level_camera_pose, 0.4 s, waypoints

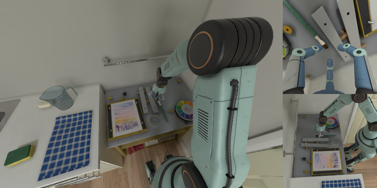R 118 600 468, -4 99 14, -65 -13 75, 47, tips 0 -31 146, 27 16 147, -27 16 146. Base. Camera 700, 0 78 63, 100 0 0
R529650367496599514435487575047t500500500i500500500m500500500 B500500500

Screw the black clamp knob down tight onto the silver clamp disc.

R501650376497599513403494522047t500500501
